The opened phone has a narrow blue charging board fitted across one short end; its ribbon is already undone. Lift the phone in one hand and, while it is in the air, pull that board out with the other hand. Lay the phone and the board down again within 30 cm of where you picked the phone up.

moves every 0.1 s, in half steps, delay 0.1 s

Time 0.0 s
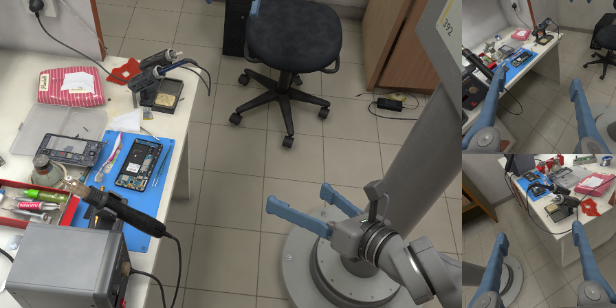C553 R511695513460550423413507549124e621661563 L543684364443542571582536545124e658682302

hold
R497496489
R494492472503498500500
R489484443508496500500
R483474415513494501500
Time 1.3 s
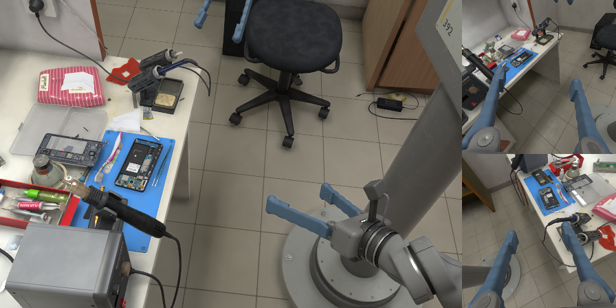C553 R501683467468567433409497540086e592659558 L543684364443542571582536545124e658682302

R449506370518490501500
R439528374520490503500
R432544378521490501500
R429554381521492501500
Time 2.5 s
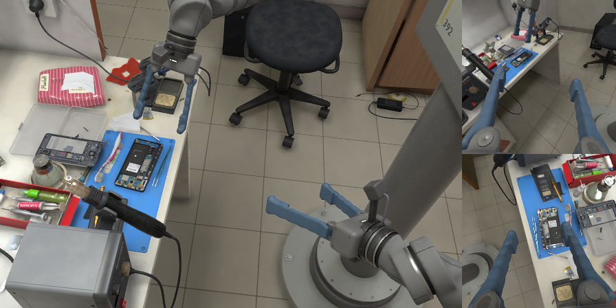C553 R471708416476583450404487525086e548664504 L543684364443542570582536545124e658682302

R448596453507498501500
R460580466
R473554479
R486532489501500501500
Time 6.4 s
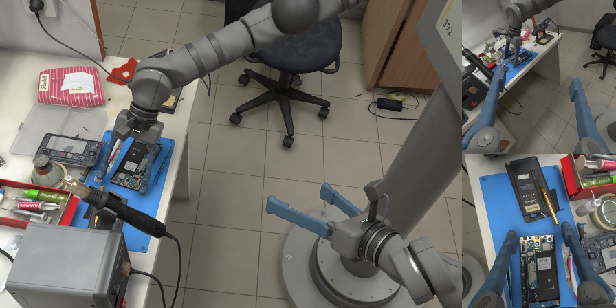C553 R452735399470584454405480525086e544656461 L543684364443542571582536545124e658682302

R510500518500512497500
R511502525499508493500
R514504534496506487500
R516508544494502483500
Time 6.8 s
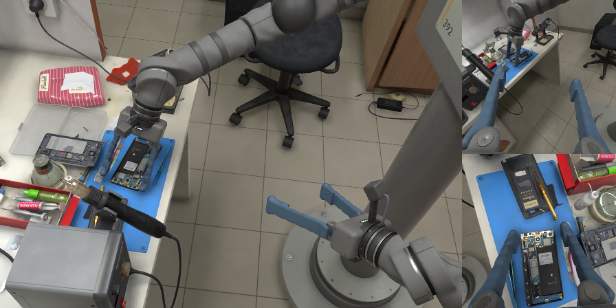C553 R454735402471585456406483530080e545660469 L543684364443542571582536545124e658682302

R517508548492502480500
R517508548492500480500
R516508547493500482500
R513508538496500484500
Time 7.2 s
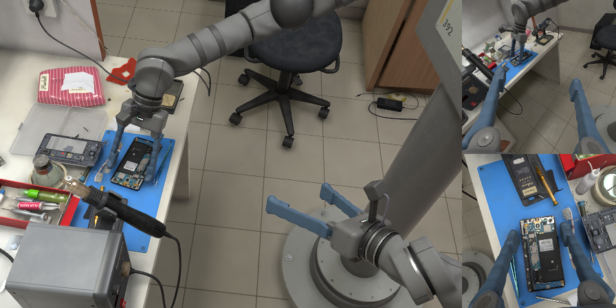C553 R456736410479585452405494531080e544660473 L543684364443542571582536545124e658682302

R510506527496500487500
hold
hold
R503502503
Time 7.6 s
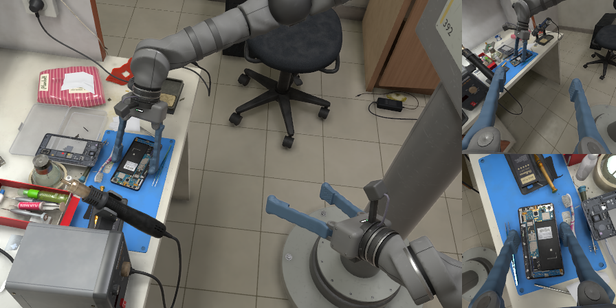C553 R457737413484585451405500531080e543659474 L543684364443542571582536545124e658682302

hold
hold
hold
R500500500500500500497
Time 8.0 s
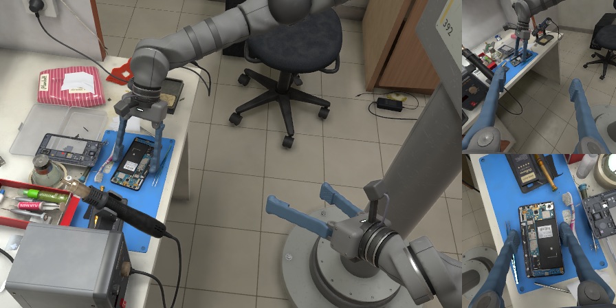C553 R457737414484585451405500531080e543659474 L543684364443542571582536545124e658682302

hold
R500502500500500500493
hold
hold
hold
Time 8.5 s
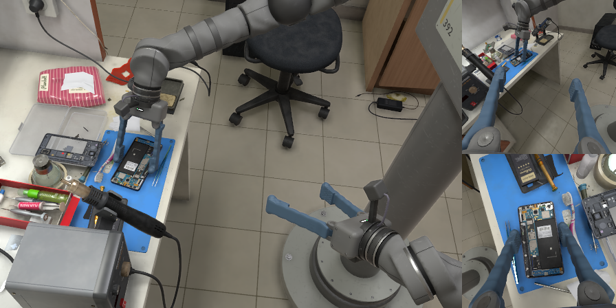C553 R457737414484586451405500531075e543659474 L543684364443542571582536545124e658682302

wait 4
R500500500
R500494500
R500480500
R500462500
R500450500e500504534
R501444499500502500500e501504535
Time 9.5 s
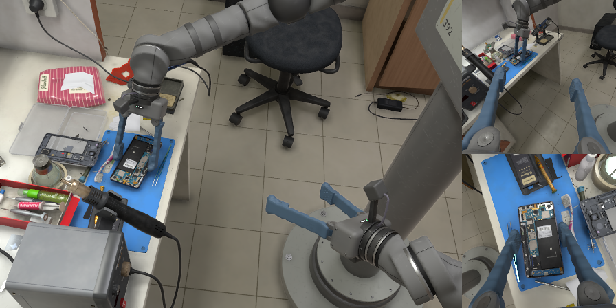C553 R457733414484586451405500531075e543659477 L543684364443542571582536545124e658682302

R503444500500510500500e503510540
R503448500500518500500
R506452500500528500500
R508454500500536500500
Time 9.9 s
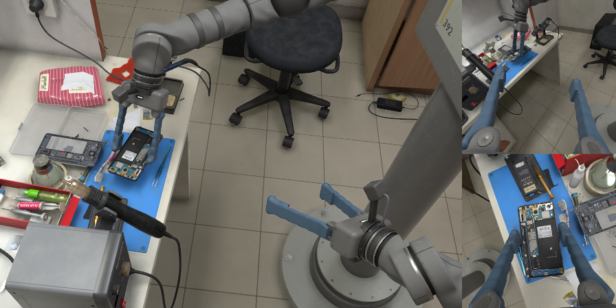C553 R458724414479586453409500541075e544661484 L543684364443542571582536545124e658682302

R510456501500542500500
R510456501500546500500
R510456499500548500500e504502538
R510456499500548500500e499490535
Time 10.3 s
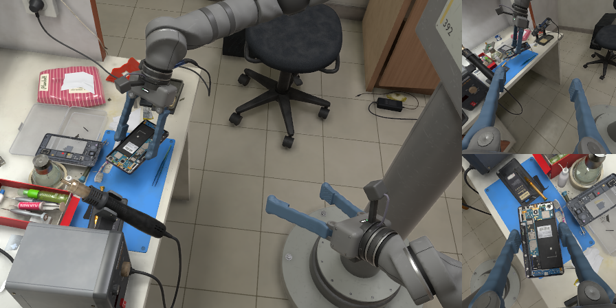C553 R460717414468586460421499562075e546664491 L543684364443542571582536545124e658682302

R510456499497548500500e490478533
R510456501499548499500e487472527
R513458501499546499500e484466521
R511456503500546500500e482460513 L499500501
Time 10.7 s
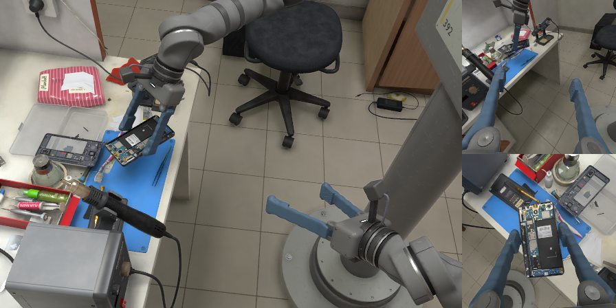C553 R461711414460586468437500578075e544660496 L543684364443542571582536545124e658682302

R513458501500546500500e479456507 L492504506496500504500
R513456501500548500500e477452500 L482510513492500511500
R513456501500548500500e475448494 L466518525483502520500
R513456501500548500500e475444489 L455524537479502527500
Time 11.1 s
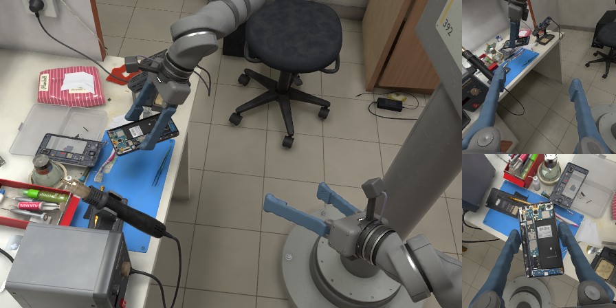C553 R463703414452585481462500593075e541653496 L539686366440542569579543543124e657685305

R511456500500548500500e475440483 L443528545473502533500
R513458501499548499500e475436477 L436532550470502535500
R513458501499548499500e476434473 L434532552467502538500
R511458503500548500500e477430469 L434532552467502538500
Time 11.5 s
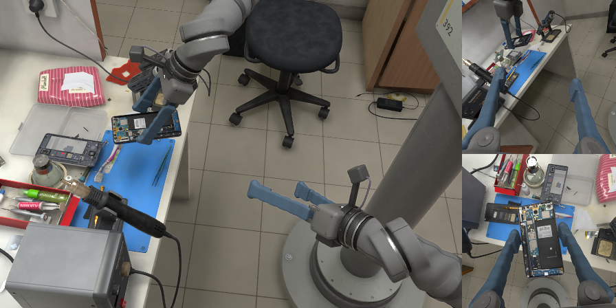C553 R465698414449586492484500599075e537644493 L531690373434540564571561535124e650694315

R513456501500546500500e477428463 L434534552467502538500
R513456501500546500500e482428459 L434534552467502538500
R514456503501548499500e484428456 L434534552467502538500
R514456503501548499500e486428452 L435532554467502538500
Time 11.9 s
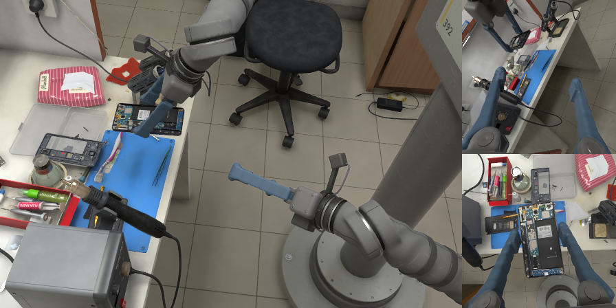C553 R467691414448586505510500600075e534633488 L520696381427536558557580521124e645701329

R514456503500548500500e490428451 L434534552467502538500
R514456503500548500500e493428448 L434532552467502538500
R514458500500546500500e496430448 L434534552467502538500
R514460500500542500500e500436449 L432532554467502538500
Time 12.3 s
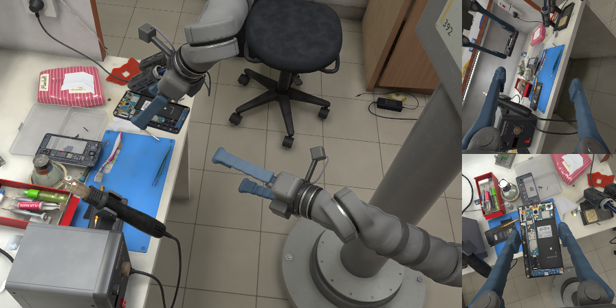C553 R469684415452586519538500593075e533622480 L508702390420529553536593503124e640705340

R511466500500534500500e501446456 L431530555470502535500
R508474500500526500500e503460466 L426524557473502530500
R504484501500516500500 L417514558482502521500
L408506561487500513500
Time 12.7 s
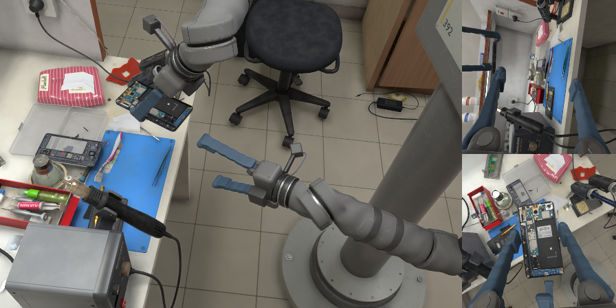C553 R471680415455585526550500587075e533614474 L498705398417524551522597491124e632707347

R501496501 L401500562494500506500
L400496564
L407494557
L419492550
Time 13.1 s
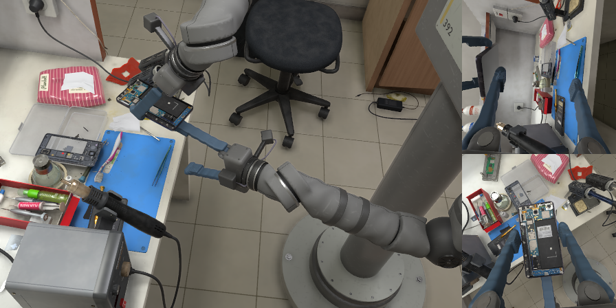C553 R471680415455585526551500586075e533614474 L482705408417522550519597488124e617705356

L436490538
L453488530
L472490517
hold
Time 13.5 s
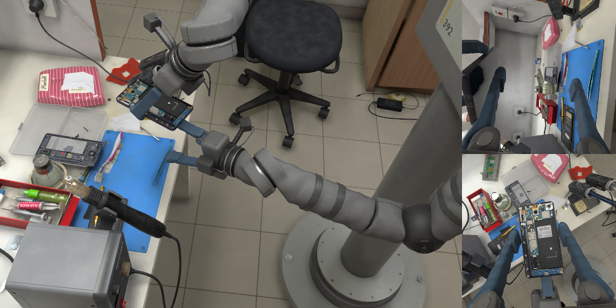C553 R471680415455585526551500586075e533614474 L473703413417523550519597488124e608703361

hold
hold
hold
L499494499
L499488499
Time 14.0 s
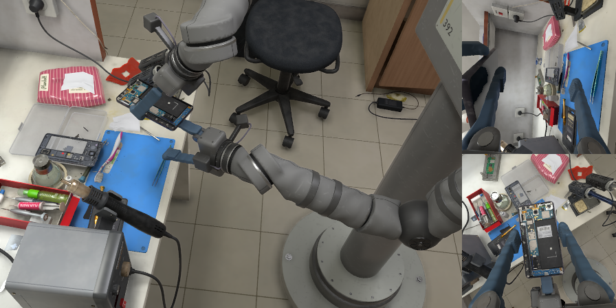C553 R471680415455586526551500586075e533614474 L473703413417523550520597488124e607703361

L500484500
L500484500
L500484500
L500486500
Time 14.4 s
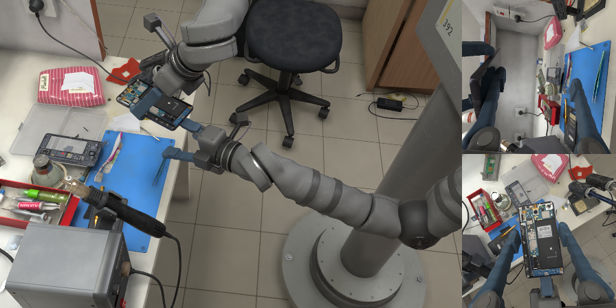C553 R471679415455585526551500586075e533614474 L473701413417523550520597488124e607703362

hold
hold
hold
hold
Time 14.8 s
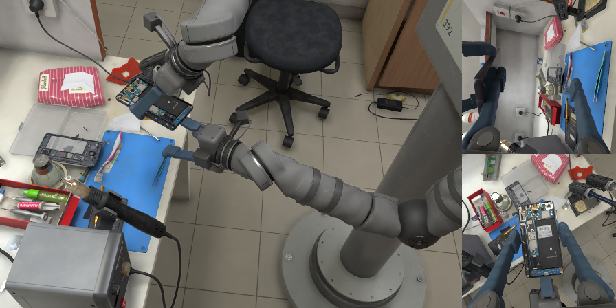C553 R471679415455585526551500586075e533614474 L473700413417523550520597488123e607703362

hold
L500496500
L500494500
hold
L500494500
hold
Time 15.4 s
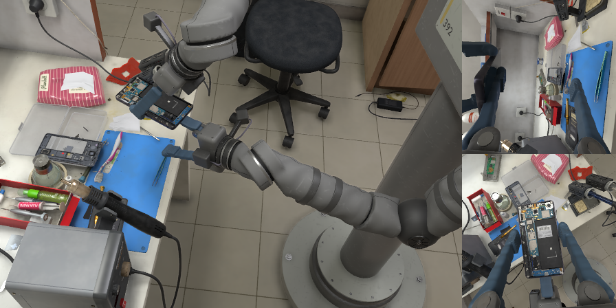C553 R471679415455585526551500586075e533614474 L473699413417523550520597488123e607703362

hold
hold
L504508499
R500504500501502499493 L510518496
L520526489501500504500
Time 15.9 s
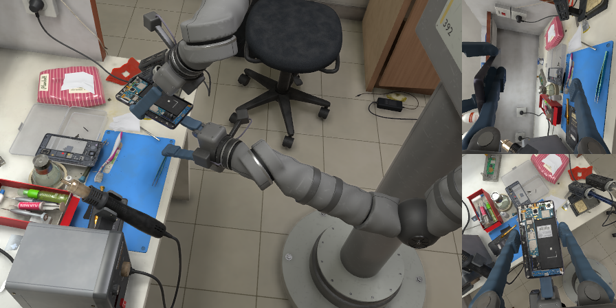C553 R471679415455586526551500586075e533614474 L473700413417523550520597488124e607703362

R500502500500500500490 L533526482504500507500
R501500499500500500490 L557520469508500514500
R501500499500500500490 L576510458511500520500
R500500500500500500500 L583492453514500523500
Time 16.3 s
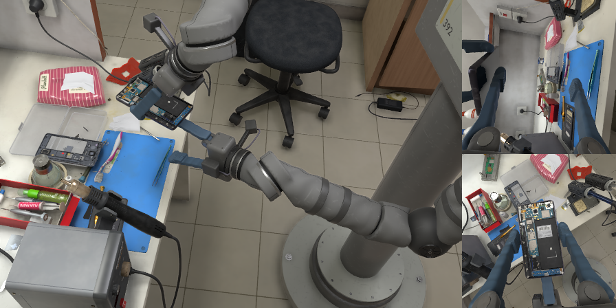C553 R471680415456586527552500586074e533614473 L482703408415514551512599493124e616705355

L576472460516500524500
L548442475514500523500
R500498500 L518424493510500518500
L483428511507500513500
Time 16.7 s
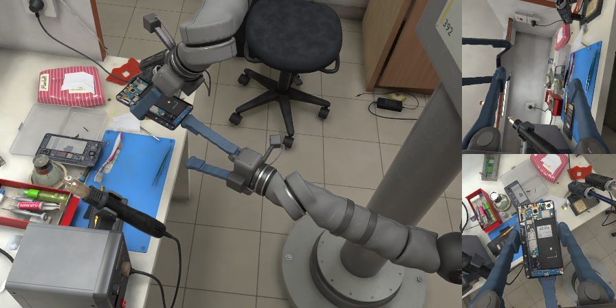C553 R471680415456586527551500586074e533614473 L490695404414501551501600499124e624705344

L458450525
L445474533
L443492534
L451504530501500501500
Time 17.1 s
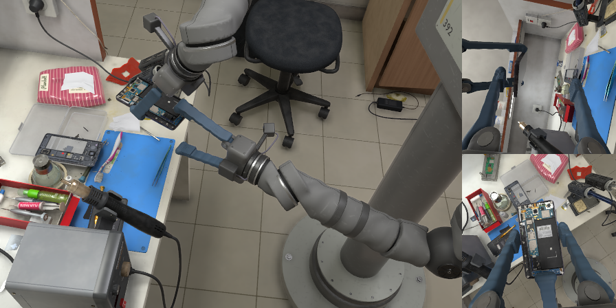C553 R471680415456586527551500586074e533614473 L483690408414499551499600501124e617704349

L462512524
L476512513
L487508507
hold
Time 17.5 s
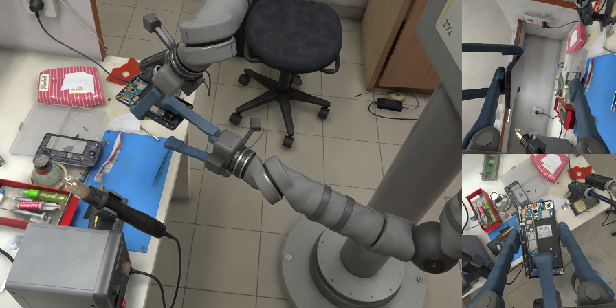C553 R471679415456586527551500586074e533614473 L478692411414498551498600501124e612703349

hold
L500500500
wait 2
L500504500
L499508501
L499512501
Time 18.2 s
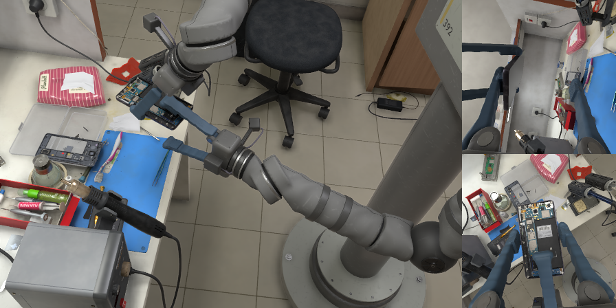C553 R471680415456586527551500586074e533614473 L477692411414498551498600501124e611703349

L500512500
L500510500
hold
hold
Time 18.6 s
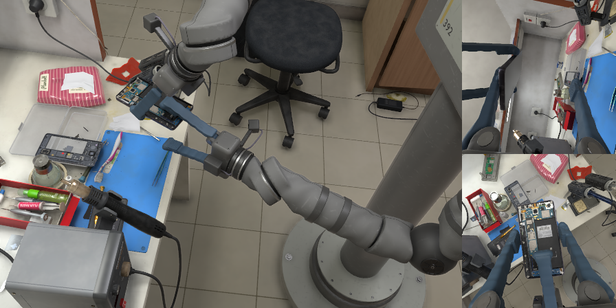C553 R471680415455585527551500586074e533614473 L477693412414498551498600501124e611703348

hold
hold
L503500497500500503500
L504500496
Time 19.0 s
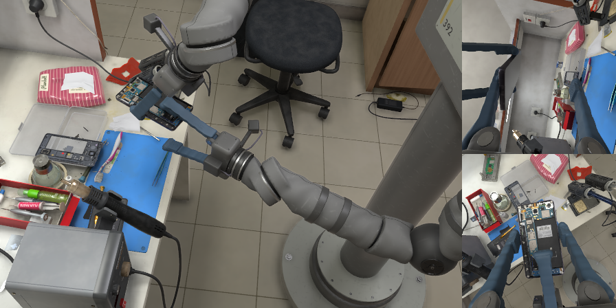C553 R471680415455585527551500586074e533614473 L477694411414498551498600501124e611703348

L507500496
L510502496501500501500
L510502496
L510502496
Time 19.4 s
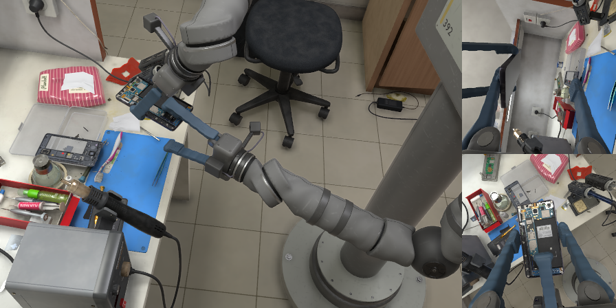C553 R471680415456586527551500586074e533614473 L479694411414497551497600502124e612703346

R500500500 L507500496
hold
hold
hold
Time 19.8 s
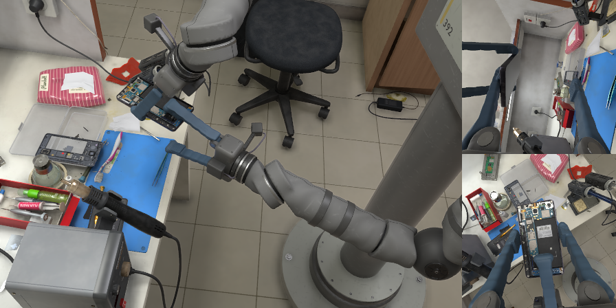C553 R471680414456586527551500586074e533614473 L479694410414498551498600501124e612703346

L507500499499502499500
L510504496496500493500
L513504496493502487500e527516552
L516504493492500483500e527516564
L514502492493500484500
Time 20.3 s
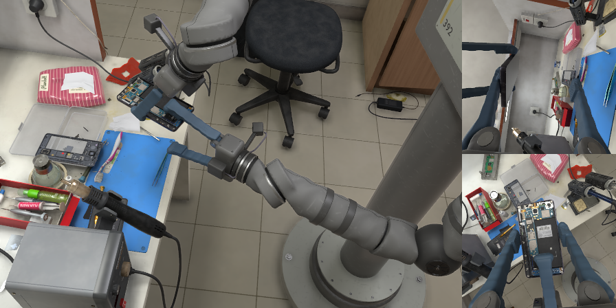C553 R471680414456586526551500586074e533614473 L480695410415503552503600499124e615705352

L511498492496498487500
L508496494499498490500
L507496496500500492500
hold
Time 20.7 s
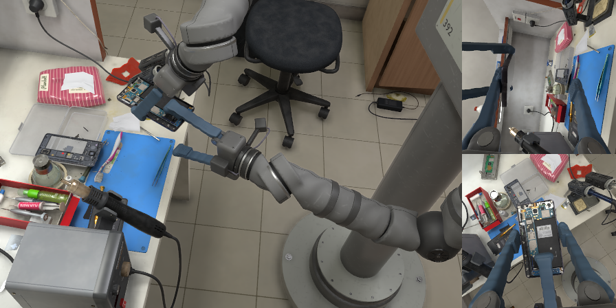C553 R471679414456586526551500586074e533614473 L481695410415512551511599496124e616705358

hold
hold
hold
L503496497
